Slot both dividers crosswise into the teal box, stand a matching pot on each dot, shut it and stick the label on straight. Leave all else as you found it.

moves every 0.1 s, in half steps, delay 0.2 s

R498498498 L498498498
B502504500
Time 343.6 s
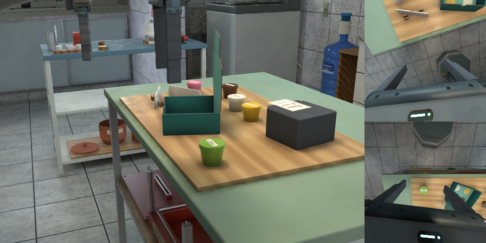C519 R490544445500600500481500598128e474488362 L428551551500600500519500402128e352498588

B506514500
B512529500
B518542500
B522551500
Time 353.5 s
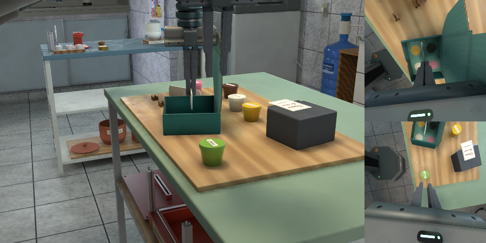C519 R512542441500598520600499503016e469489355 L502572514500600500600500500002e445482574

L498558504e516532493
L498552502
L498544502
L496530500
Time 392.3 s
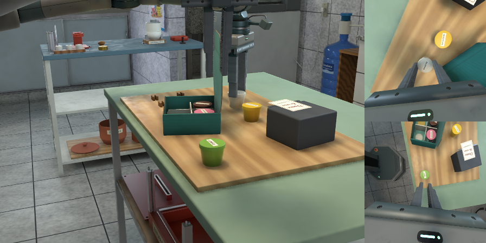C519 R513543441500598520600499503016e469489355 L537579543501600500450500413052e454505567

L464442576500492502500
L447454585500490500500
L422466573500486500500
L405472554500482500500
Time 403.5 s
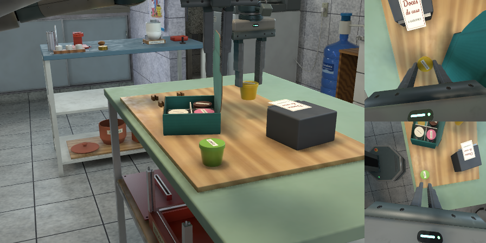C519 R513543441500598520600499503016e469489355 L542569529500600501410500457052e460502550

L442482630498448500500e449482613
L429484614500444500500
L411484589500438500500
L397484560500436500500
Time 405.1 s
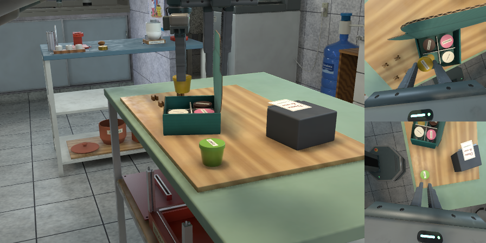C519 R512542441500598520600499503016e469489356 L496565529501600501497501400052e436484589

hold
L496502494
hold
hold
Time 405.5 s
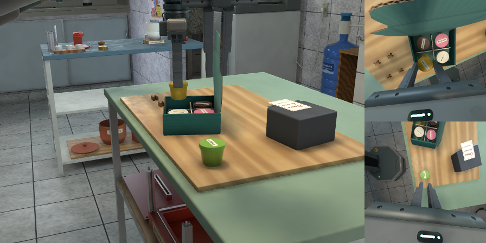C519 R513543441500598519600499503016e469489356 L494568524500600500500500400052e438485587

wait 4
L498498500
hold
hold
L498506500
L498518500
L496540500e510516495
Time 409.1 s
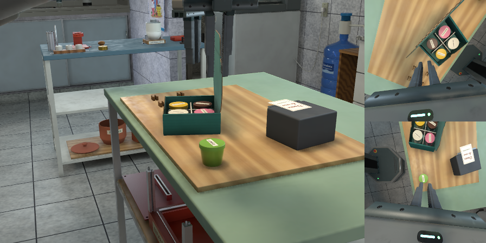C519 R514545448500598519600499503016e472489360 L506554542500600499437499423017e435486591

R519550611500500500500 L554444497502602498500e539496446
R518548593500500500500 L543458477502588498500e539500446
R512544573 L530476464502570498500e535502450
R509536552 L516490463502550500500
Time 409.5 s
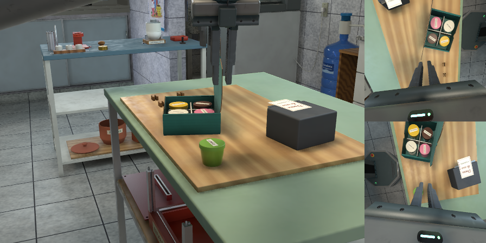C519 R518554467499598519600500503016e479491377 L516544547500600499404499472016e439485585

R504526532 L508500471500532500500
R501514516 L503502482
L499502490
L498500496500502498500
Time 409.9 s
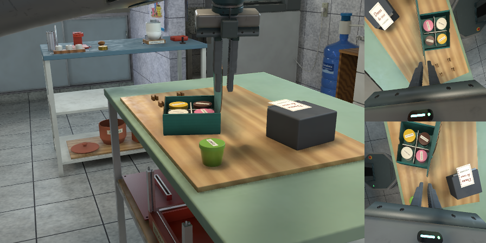C519 R520560476499598519600500503016e482495387 L519542541499600500400499500016e443485579

hold
hold
hold
hold
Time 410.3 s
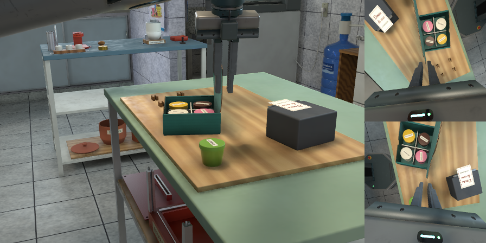C519 R520561476500598519600500503016e483495387 L520543541500600500400500502016e443485579

hold
R498500498
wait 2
R498498504500502500500 L498506498500498500500
R499498510500504500500 L498514498500496500500
R497496522 L498530498
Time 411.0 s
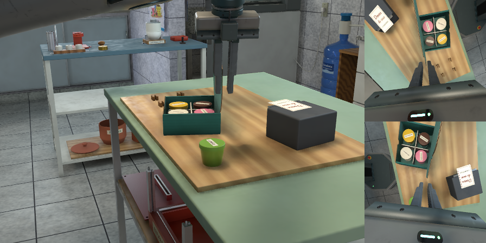C519 R520561476500598519600500503016e483495387 L520543541500600500400500502016e443485579

R498498532 L496540500
R496498534500502500500 L496540500
R496498528 L496532498
L498518498
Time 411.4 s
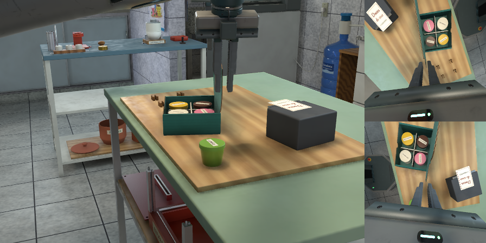C519 R520561480500598519600500501016e483495390 L520548541500600500400500500016e444487579

R498496506500500500484 L498508498500500500484
hold
hold
R498498500
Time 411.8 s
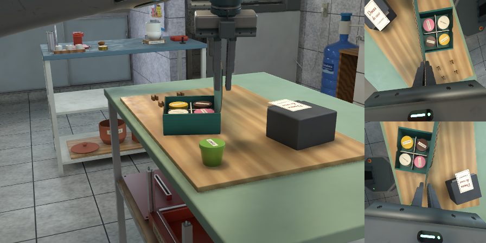C519 R520561483500598519600500501001e484495393 L520551541500600500400500500001e444490580

R498498500502502500500 L496498498502498500500
R494498500502510500500 L494498498502490500500
R488498501500524498500 L492498498502476498500e500494498
R478498503500546498500 L486500497500454498500e494490504
R468498506500568496500 L480500495500432498500
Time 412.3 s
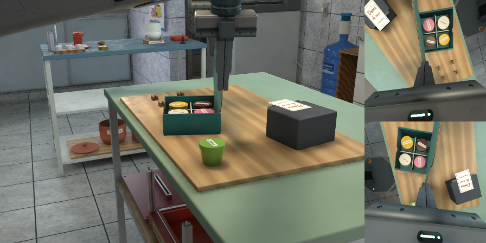C519 R520561483500598519600500499001e484495393 L519551541500600500400500498001e444490580

R461498510502586496500e490462503 L476500493500414498500
R459500516502596496500e489454513 L473500490500404498500
R461500522502600496500 L475500487500400498500
R464500528502600496500 L477500483500400498500
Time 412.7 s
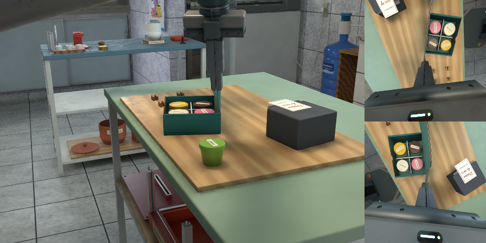C519 R516561483507598518595499468001e482491391 L517551540501600500406501467001e442487583

R468500532502600496500 L479500481498400498500e494482498
R472500534502600496500 L481500479498400498500e496480494
R476500535504598494500 L483500479496402496500e494478496
R478502535504592492500 L483502479496408492500
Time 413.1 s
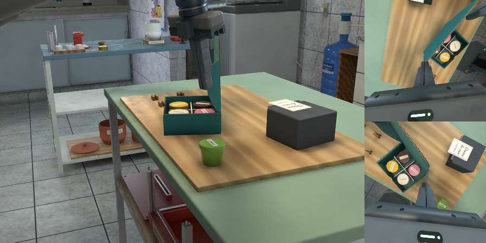C519 R510561487518598512564498423001e481483396 L514551538503600500437502422001e439485585

R478506529505576484500 L477504481495424484500
R477510523504558474500 L471508486495442476500
R475516514506536464500 L461514490496464464500
R472522508503518454500 L456520495495482456500
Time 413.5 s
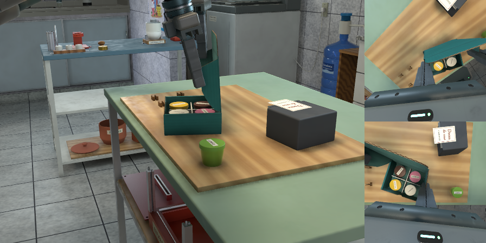C519 R507562493526597504516499401001e479477408 L511552535508600500484501401001e437481586

R472528502501508448500 L452526499499492450500
R472530500499502446500 L452530499499498448500e438512566
R476530499499502448500 L454532499499500450500
R480528499499500452500 L460530498499500454500
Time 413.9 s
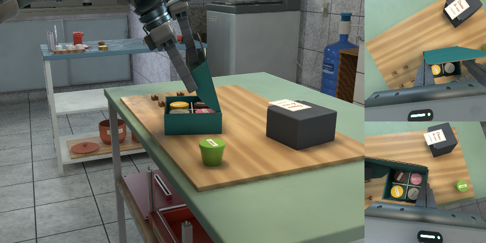C519 R503565495548588501501500400001e477473416 L505555534531595501500500400001e427480596

R484522499500500464500e492514571 L468524496500500466500
R488516499500500474500e493512554 L478518495501500476500
hold
hold
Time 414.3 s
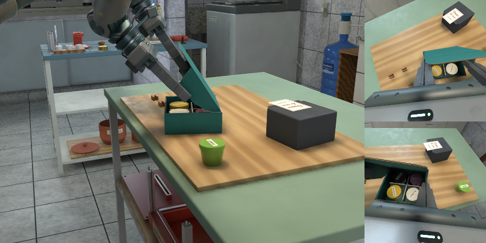C519 R500570495570571501501500400001e475474429 L498560534556583500501500400001e419484605

L496500496500500500500
hold
hold
hold
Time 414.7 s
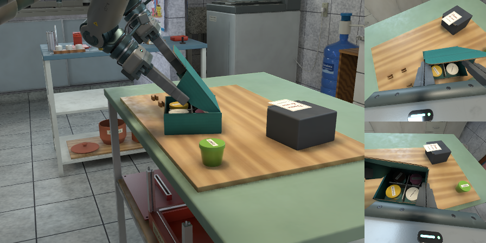C519 R499572495574567501501500400001e474474433 L497561534560580501501500400001e419485606

L498500496500500500512
hold
hold
hold
L494490498
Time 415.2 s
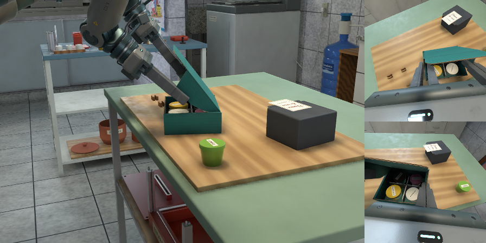C519 R499572495574568501501500400001e474474433 L497561534560580500501500400013e419486606

L486480499500498500500
L479466509
L474456528498496500500
L481450545498506504500e438482534
L495450556499522510500
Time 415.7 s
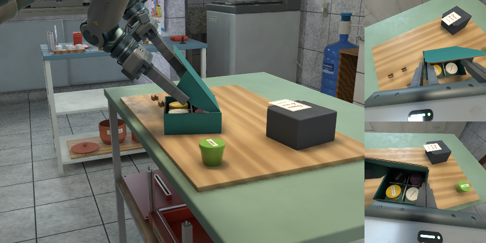C519 R499572495574568501501500400001e474474433 L496559534560580501501500400013e417485607

L515454551503540518500
L530456532505556524500
L539456514508566528500
L542456498510576527500e541518484
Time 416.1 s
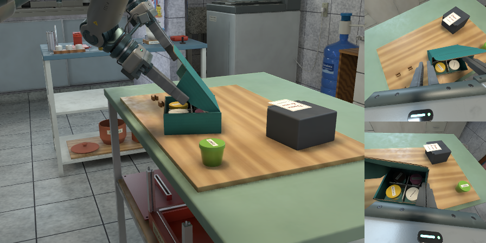C519 R499572495574568500501500400001e474474433 L494552542556582495493499400013e407482613

L543454487514584529500e578542467
L541458480518594531540e609562449
L534464458526604533540e631542416
L524474432534614530535
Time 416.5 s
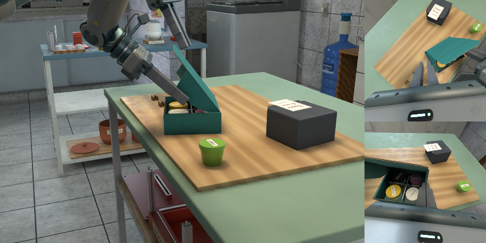C519 R499572495573568501501500400001e475474432 L501545544538591481455500411013e410484611

L510484403539618524500
L499494384543616517500
L491502388539594510500e590474370
L486506405528568504500
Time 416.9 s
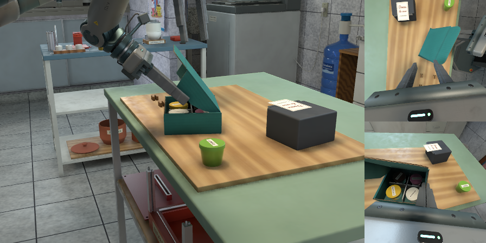C519 R499572495573568501501500400001e475474432 L506540536509598482412500452056e431488596

L486508433518540501500
L485508457
L491506477
hold
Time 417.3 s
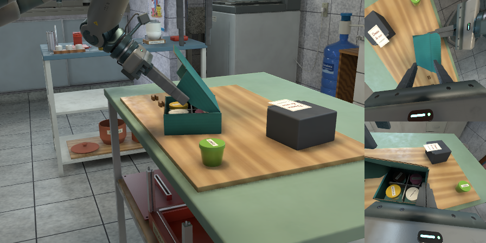C519 R499572495573568501501500400001e474474433 L505541520500600499400500496056e443484578

hold
hold
hold
hold
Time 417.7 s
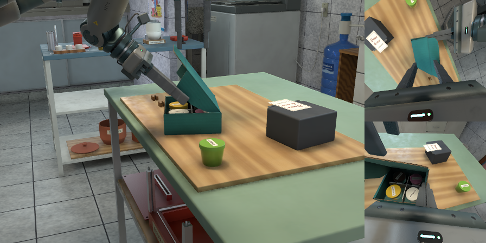C519 R499572495573568501501500400001e474474433 L504542517500600500400500499056e444484576

hold
hold
L498498496
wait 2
L490502497
L480510497500502500500
L470522498
L466532498
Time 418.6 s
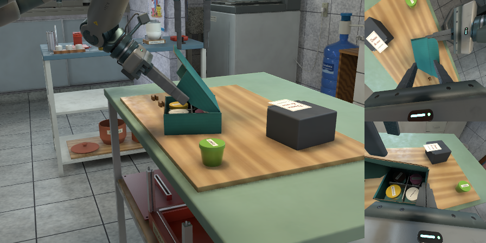C519 R499572495573568501501500400001e474474433 L503542516500600500400500499056e444484576

L468542498
L474548500
R500498498 L486550499e503524510
L496550498
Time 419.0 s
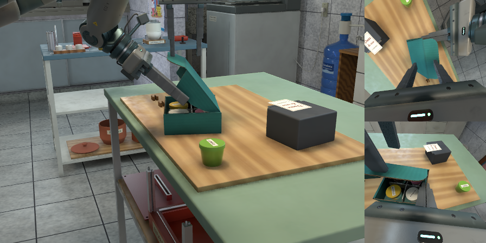C519 R499572495574567501501500400001e474474433 L499547516500600500400500499056e443486580

L510548497
L518546497
L528540498500500502500
L530532498500500504500
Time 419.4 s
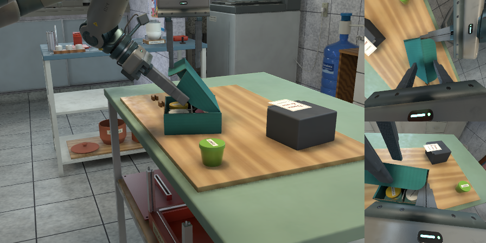C519 R499572495574567501501500400001e474474433 L499555516500600500400500499056e443490581

L520520499501500512500
R498496498500500498512 L502510498499500520500
L488502497500500526500
R496498498 L482496497500500526500
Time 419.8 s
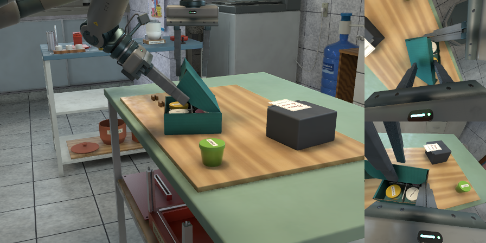C519 R499572495574568501501500400001e474474433 L503560516496600500400496499056e446493578

R488504497 L484494497499500520500
R477508489
R472506460 L494498498500500504500
R472500432e507494457 L496500498500500500497
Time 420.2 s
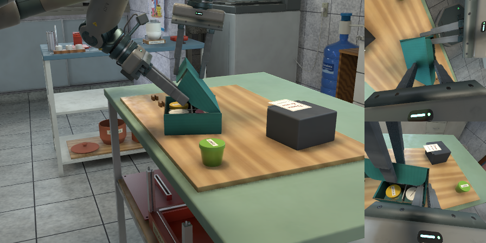C519 R498572495574567501501500400012e474474433 L500560516482598500402482499057e449495574

R477496419e509488443 L492504498502500494496
R484494429e505488450 L488508499501500488500
R489496457 L482520499500500474503e474492542
R495496478 L476530499500500462500e464498560
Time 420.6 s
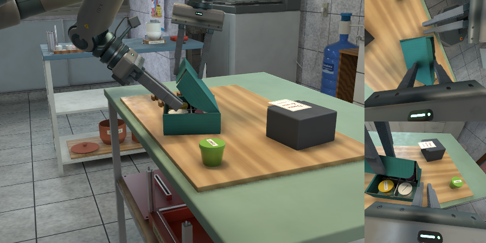C519 R494572485574567501501500400012e475473429 L500560516483598500402483499053e449496574

R498498492 L472540500501500452500e456498569
L470544500501500450500
L474544500499500454500
L480542499500500460500
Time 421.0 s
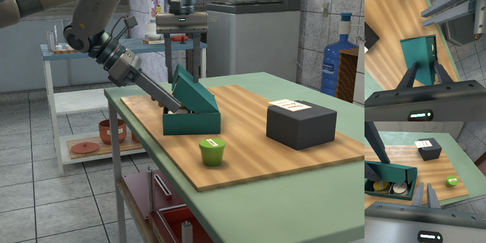C519 R493572481574567501501500400012e475472425 L497565516504600500400504499056e444494582

L484536499500502468500
L488530499501502478500
L490522499500500494500
L492514498498500508500
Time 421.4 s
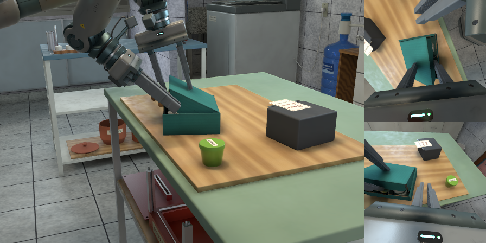C519 R493572481574567501501500400012e475472425 L494572516527596500404527499056e438496591

L492506498500500526500
L492500498500500538500
L492500498500500542500
L492504498500500540500
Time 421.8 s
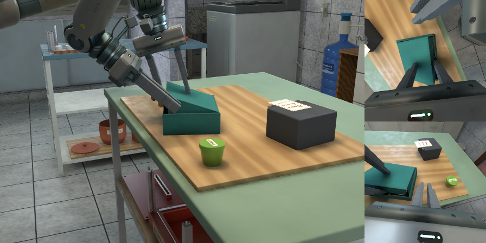C519 R494572481574567500501500400012e475472425 L492574516524597500403524500056e438498592

L492510498500500532500
L492516498500500526500
L492518498499500522500
L494520498501500520500
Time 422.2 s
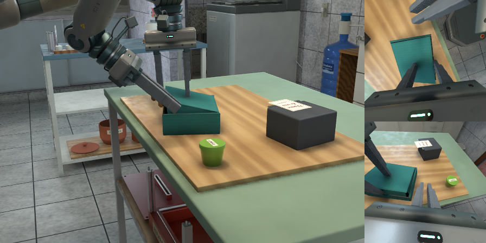C519 R494572481574567500501500400012e475472425 L491574516503600500400503500056e442499587

L496520498501500518500
L496520498
L496518498e511508485
L496512498
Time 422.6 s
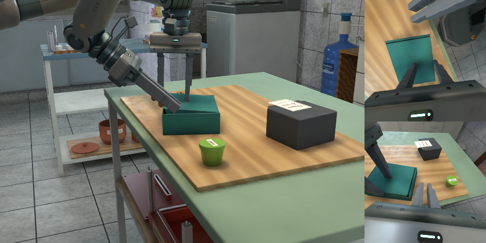C519 R493572481574567500501500400012e475472425 L491577516494600500400494500056e444501585

hold
hold
hold
R500496504500492504500 L498492498
